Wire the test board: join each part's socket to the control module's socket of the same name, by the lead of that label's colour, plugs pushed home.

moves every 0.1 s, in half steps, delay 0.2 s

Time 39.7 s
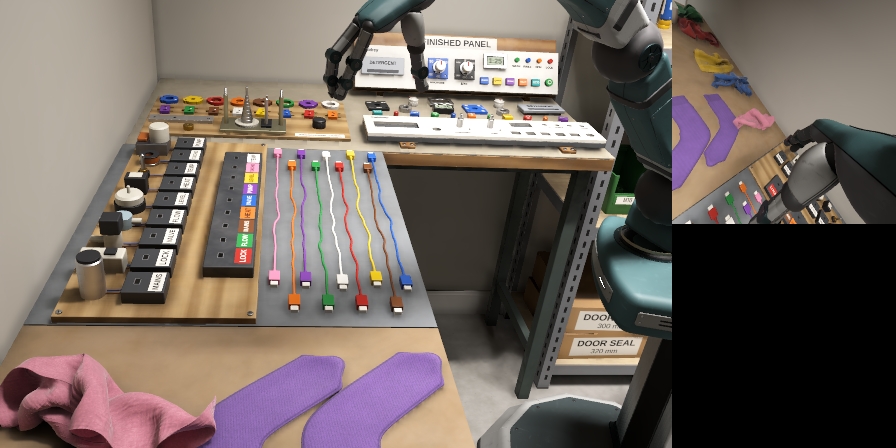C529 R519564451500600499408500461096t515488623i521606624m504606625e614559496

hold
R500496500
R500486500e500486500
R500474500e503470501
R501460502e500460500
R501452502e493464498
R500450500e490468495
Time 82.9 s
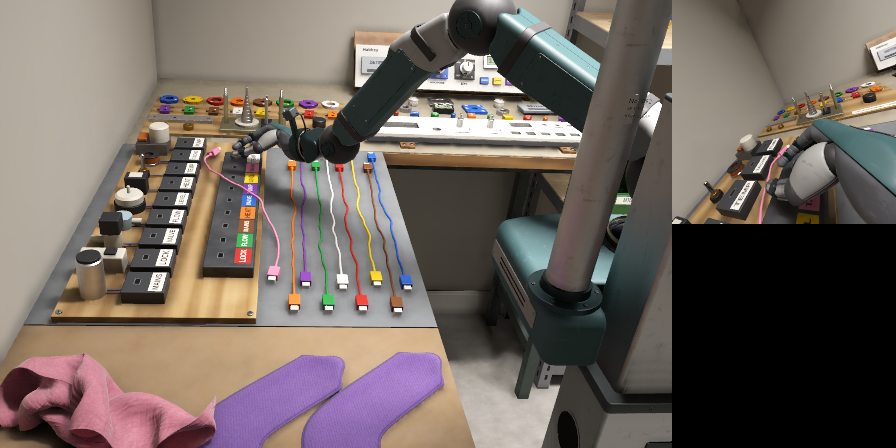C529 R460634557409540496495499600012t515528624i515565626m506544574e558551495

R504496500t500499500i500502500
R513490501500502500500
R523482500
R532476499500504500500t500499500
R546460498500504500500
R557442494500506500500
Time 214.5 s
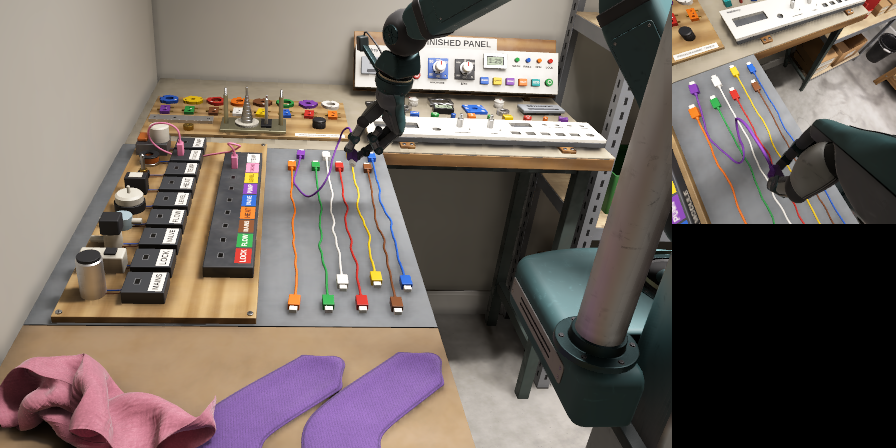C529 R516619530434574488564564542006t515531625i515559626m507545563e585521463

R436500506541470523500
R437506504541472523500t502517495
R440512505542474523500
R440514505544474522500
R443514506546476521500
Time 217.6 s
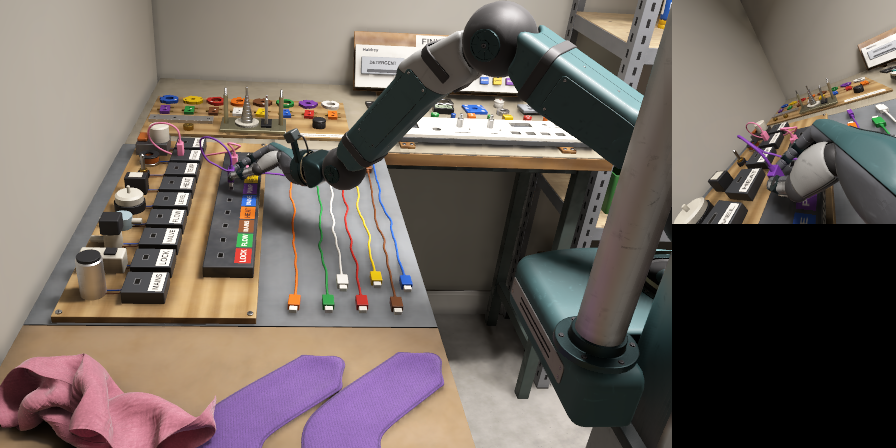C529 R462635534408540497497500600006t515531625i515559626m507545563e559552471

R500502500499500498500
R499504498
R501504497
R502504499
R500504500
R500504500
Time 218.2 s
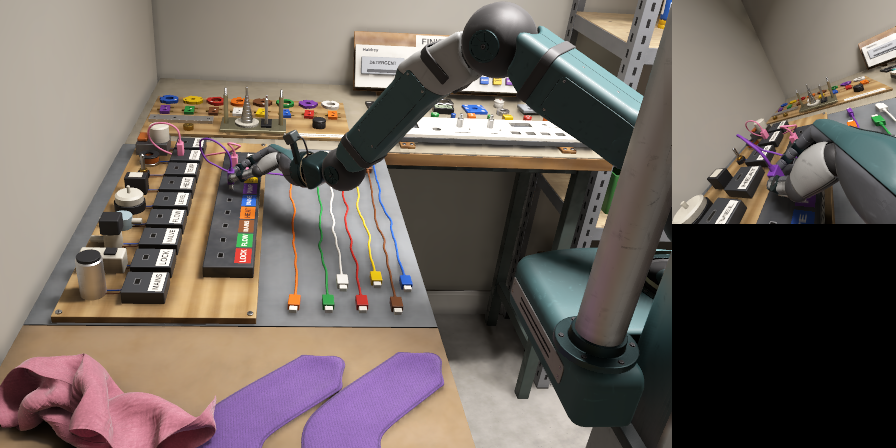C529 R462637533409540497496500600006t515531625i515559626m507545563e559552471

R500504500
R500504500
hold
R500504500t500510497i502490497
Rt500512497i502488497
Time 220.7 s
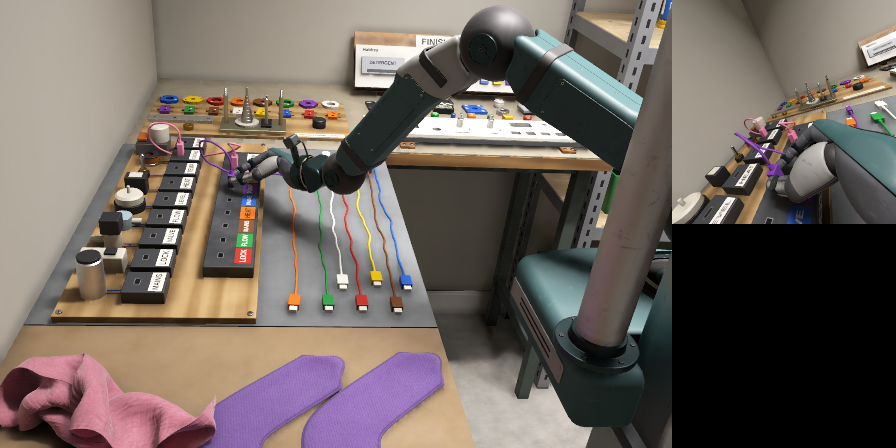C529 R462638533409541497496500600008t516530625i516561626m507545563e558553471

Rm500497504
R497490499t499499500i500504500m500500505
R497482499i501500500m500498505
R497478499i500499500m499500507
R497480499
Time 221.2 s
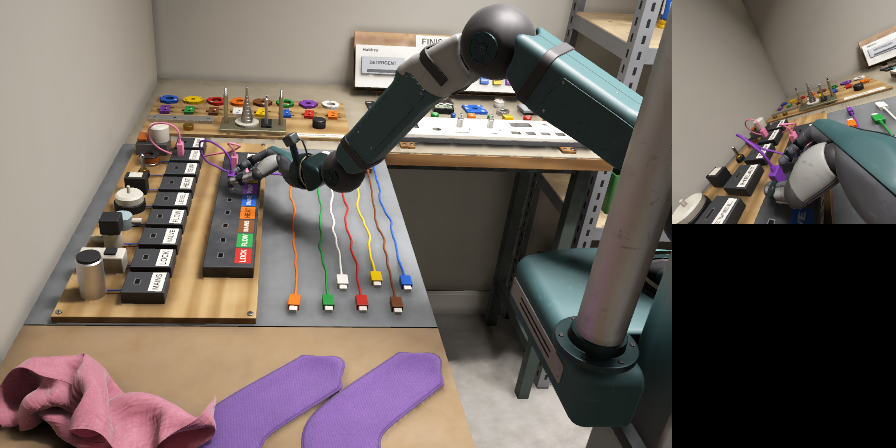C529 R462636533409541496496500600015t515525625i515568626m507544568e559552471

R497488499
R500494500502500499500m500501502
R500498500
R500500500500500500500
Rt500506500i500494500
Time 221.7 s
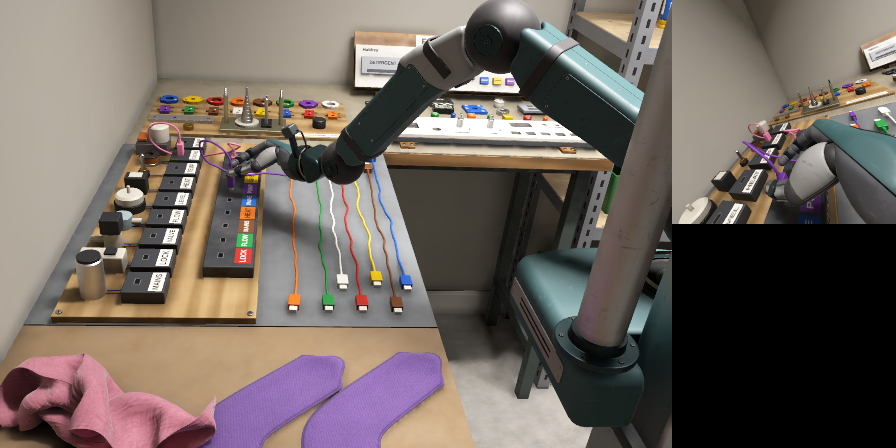C529 R461633533409541496496499600014t515526625i515568626m506543573e559550470

hold
Rt500506500i501493500
Rt500505500i501493500
Rt500505500
Rt500504499i500496499
Rt500509497i501491497m500500498
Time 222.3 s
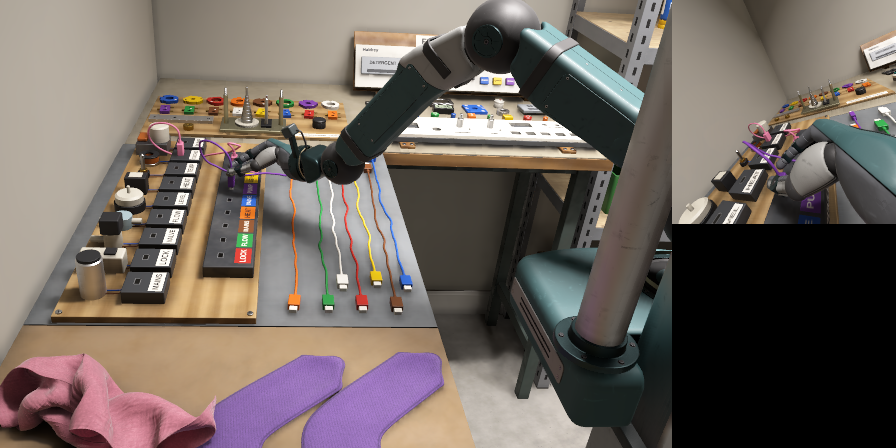C529 R461633533409541496496500600002t515534625i516559626m506544574e559551470

Rt500501500i500499500m500500501
Rt500499500m500500501
Rt500504499i501495499m500499500
Rt501508497i502491497m500500497
R500502500t500504499i500497499
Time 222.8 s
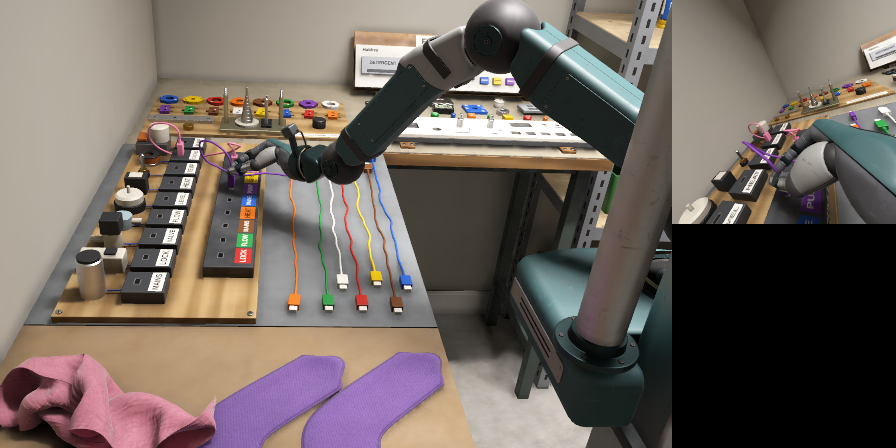C529 R461633533409541496496500600000t515537624i516555626m506544574e559551470

R500504500m500500497
R500510500m500500497
R500516500t500503499m500500497
R502520499t499502500
R502522499i500498500m500500501
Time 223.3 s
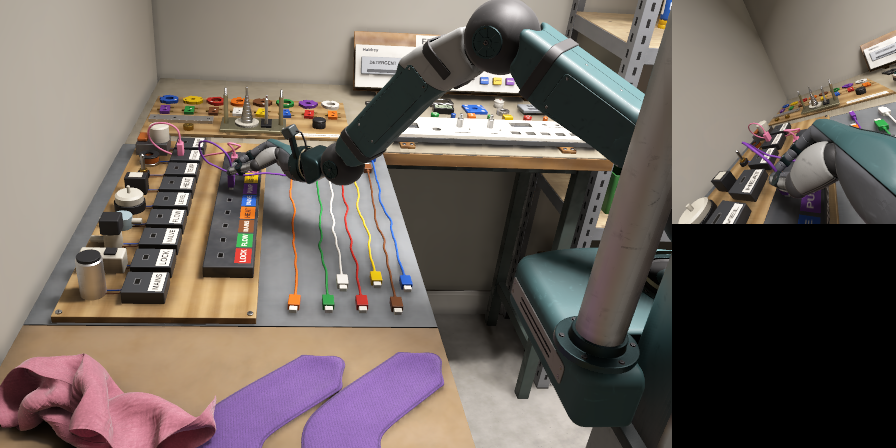C529 R461634533409540496496499600000t517538624i516554625m506544570e559552470

R502526499t498502500i500499500
R502528499
R502530499i500498499m500500501
R500524500m500500501
R499524498m500500502
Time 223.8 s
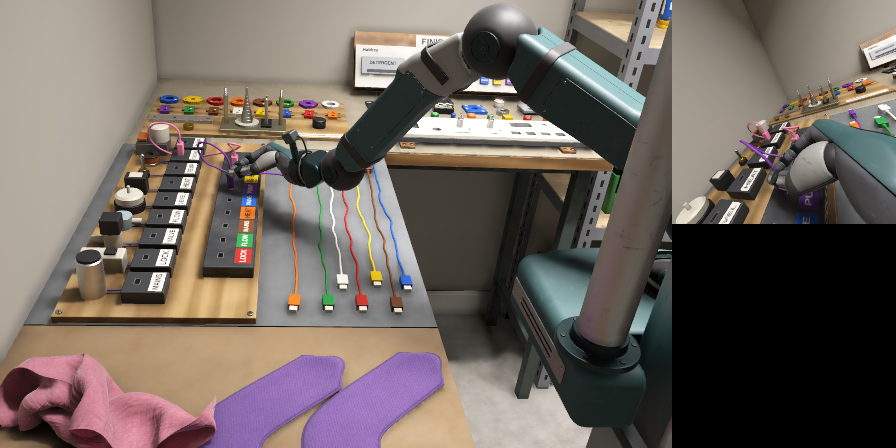C529 R461636533408540497496499600000t518537625i517555626m506544570e558553471

hold
R499518498
R499512498
R500506500
R500498500i500498500
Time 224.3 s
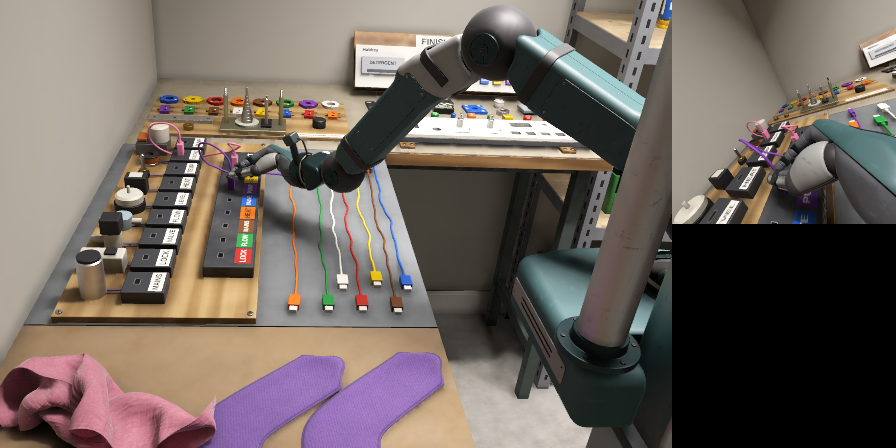C529 R461636533408540497496499600000t518537625i517555625m506544572e558553471

hold
R500500500
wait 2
Rt499501499i500499499m500500501
R500500500t499497500i500503500
Rt499492500i499508500m500500502
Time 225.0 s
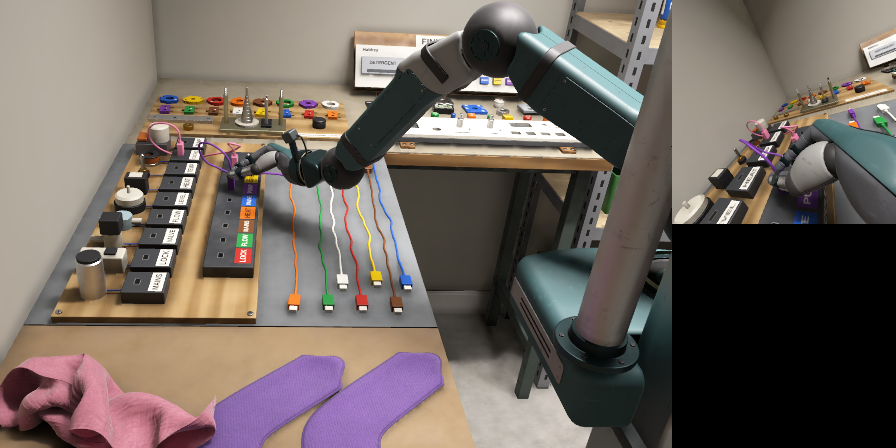C529 R461636533409541496496500600000t516537625i516555626m506544572e559552471

Rt499491500i499510500
R502498499t499493500
R502494499
hold
hold
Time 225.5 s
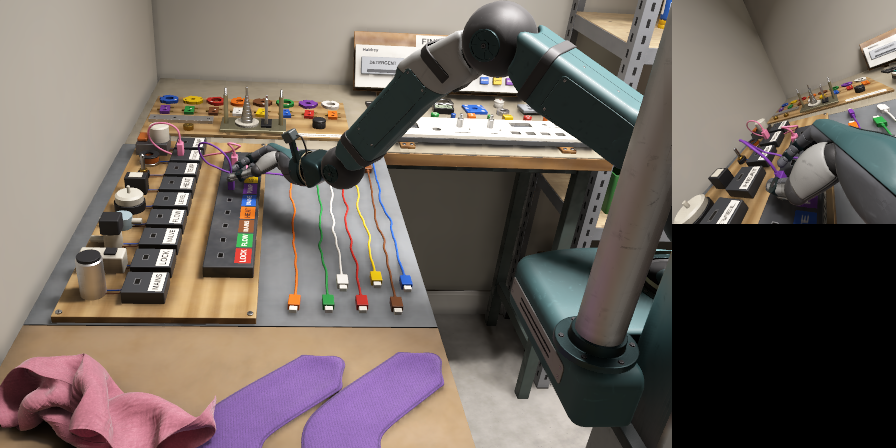C529 R461635533409541496496500600011t515528624i515565626m506544574e559552471

hold
R504496500t500499500i500502500
R513490500500502500500
R523482500t500499500
R534472500500504500500t500499500
R548456497500504500500
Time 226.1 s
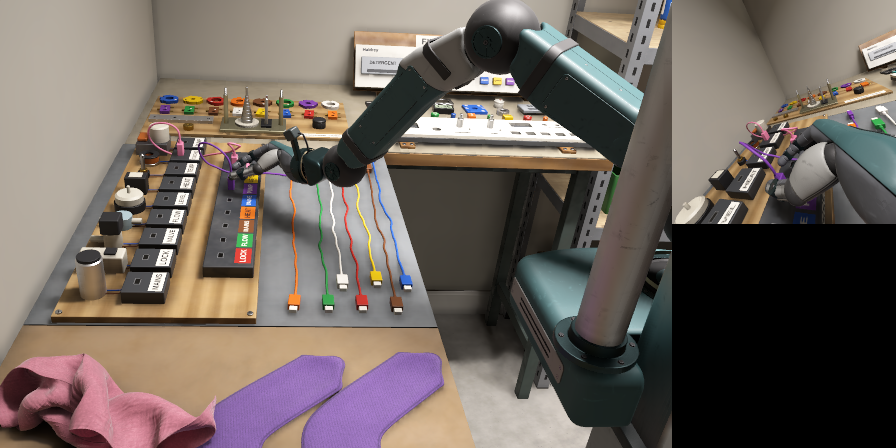C529 R463634533409541497497500600013t515527624i515567626m506544574e560549470

R561436492500504500500
R570414487502504499500
R570402481504502494500
R556414473514494476500
R540436470527482458500
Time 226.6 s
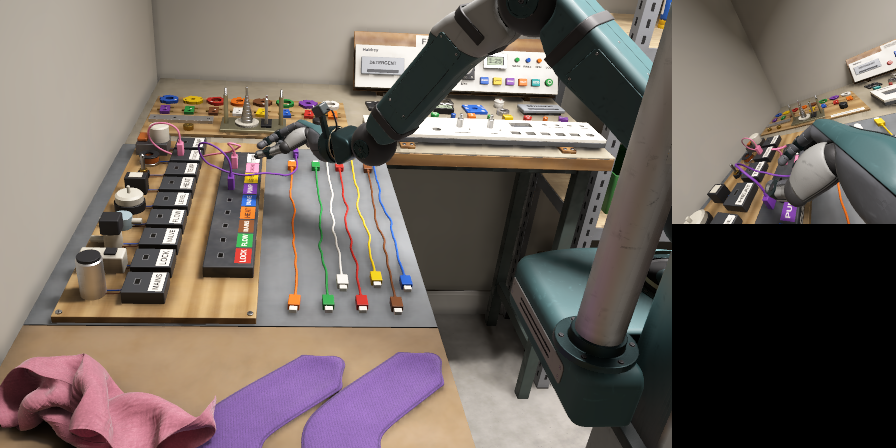C529 R477620532409541501500499600014t515527624i515567626m506544574e569535466

R522466473535474449500
R508488476537468444500
R501498478537466444500
R498500477536462446500
R500500477536460446500
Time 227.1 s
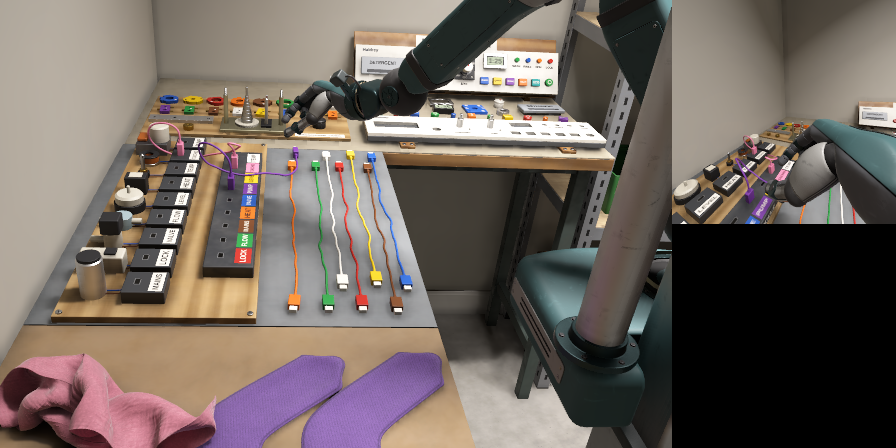C529 R487607525430571501479478595014t515526624i515567626m506544574e582519456

R500500477535458449500
R499502475535456449500
R499504475533454452500
R501504474532452454500
R501504474532450454500
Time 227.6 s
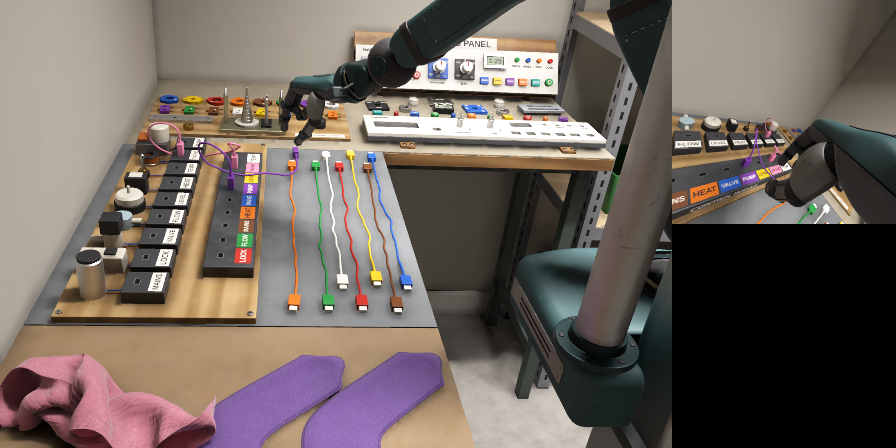C529 R489609519473596512430472566014t515526624i515567626m506544574e583517452

R504506475530448455500
R502506476531446457500
R503506473530444459500
R504506475528446460500
R505506479522454466500
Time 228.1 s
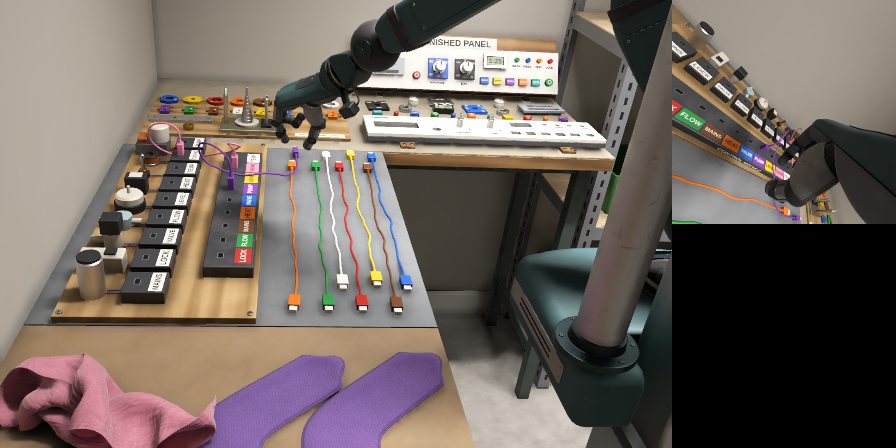C529 R491610514502593536402495518014t515526624i515567626m506544574e582517450

R505506483516464475500
R503502490510478488500
hold
hold
hold
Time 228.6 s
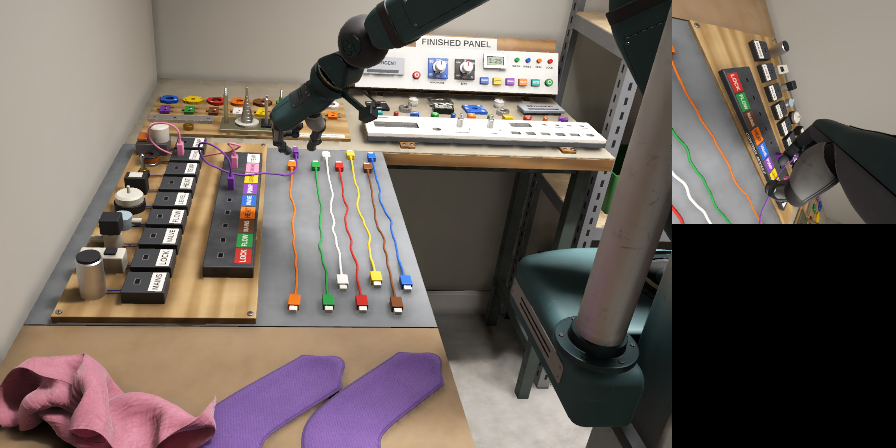C529 R492611510508585552402517487014t515526624i515567626m506544574e581517449

B502500500
B508500500
B517500500
B527500500
B536500500
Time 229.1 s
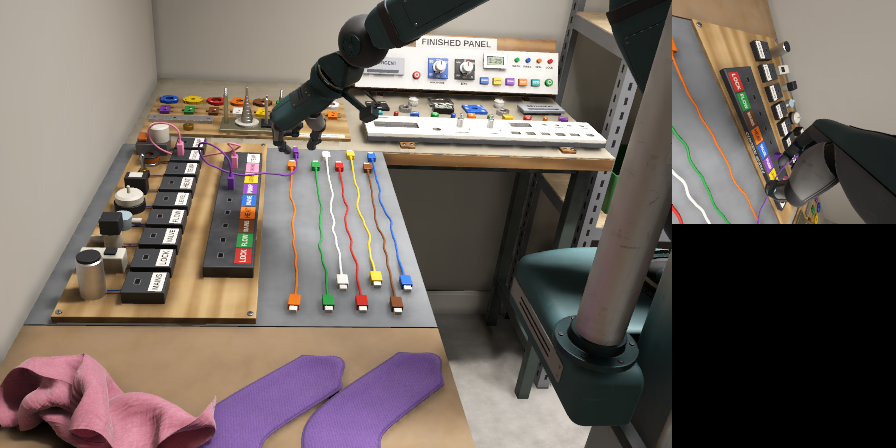C529 R492611512508585552402517486014t515526624i515567626m506544574e581517452

B544500500
B550500500
B556500499
B562500499
B566500499
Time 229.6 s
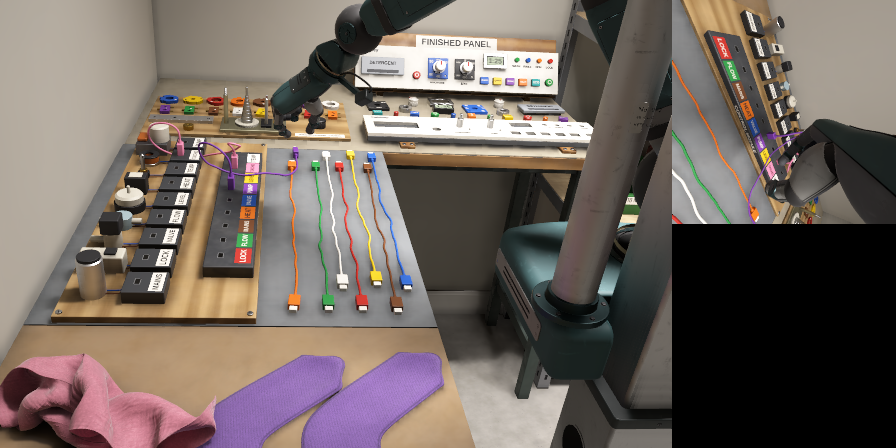C529 R491611531508585552402517486014t515526624i515567626m506544574e579517470

B568500500
B570500499
B570500499
B568500499
B567500500
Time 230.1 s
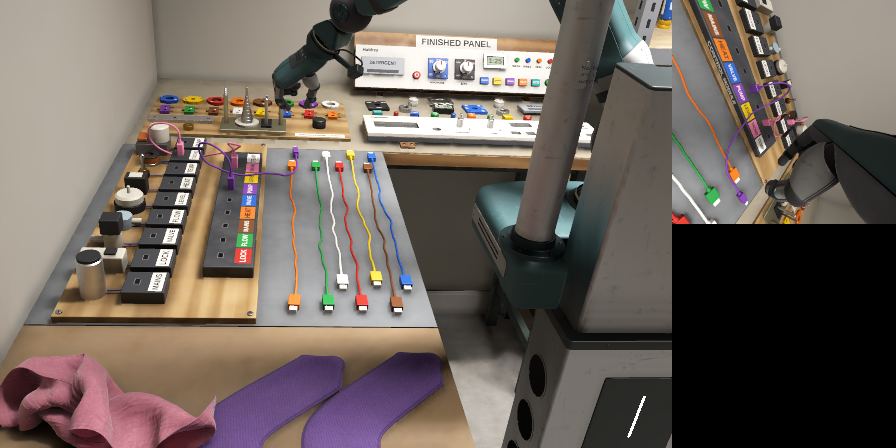C529 R488611571508585552402517487014t515526624i515567626m506544574e577517513

B563500500
B558500499
B552500499
B545500500
B537500500
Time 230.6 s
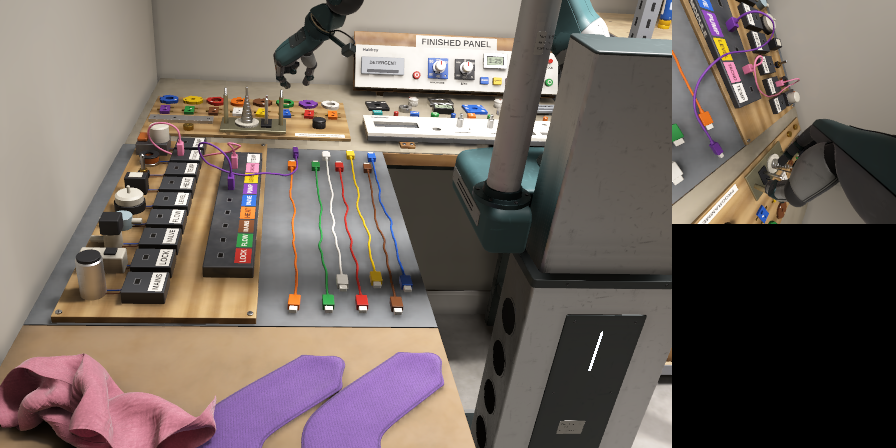C529 R486611605508585552402517487014t515526624i515567626m506544574e574517546

B529500500
B520500500
B510500500
hold
hold
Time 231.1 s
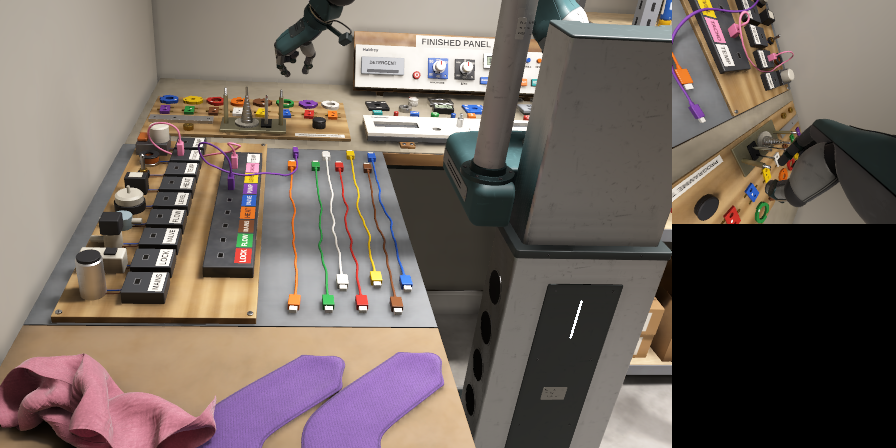C529 R485611621508585552402517487014t515526624i515567626m506544574e574517559

hold
hold
R504532464500500506500
R508566429499498513500
R511580413499498515500
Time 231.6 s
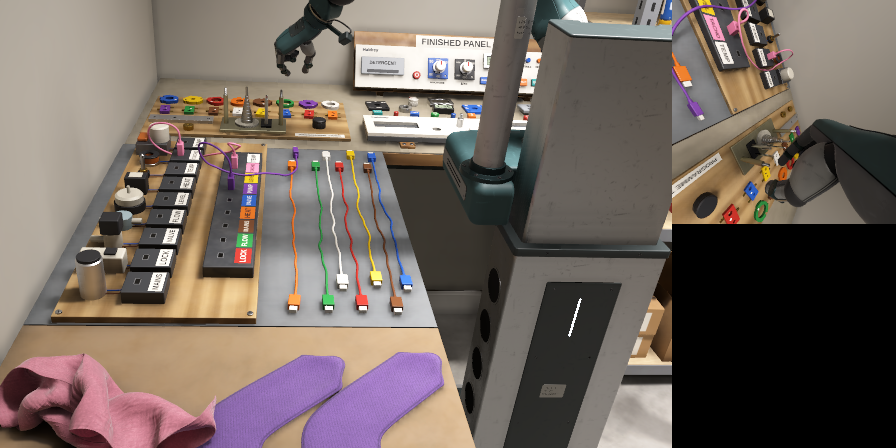C529 R485611622508585552402517487014t515526624i515567626m506544574e574517560

R509580414497498514500
R509580414497496514500
R508574418497496514500
R506546447
hold
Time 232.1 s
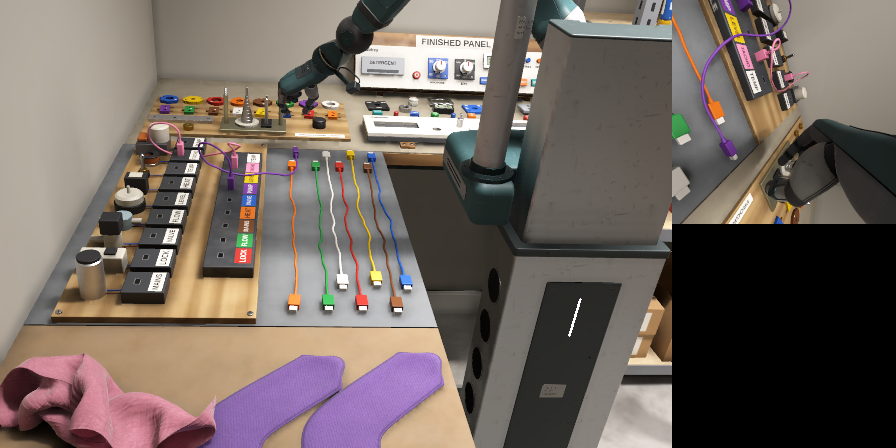C529 R487631601496586550401504485014t515526624i515567626m506544574e570517556

R499500496
R499498498500500500500
R497500497t500501500i500498500
R485510495494502502500t500506499i500494499m500500499
R473520491490506502500t500501500i500498500m500499500
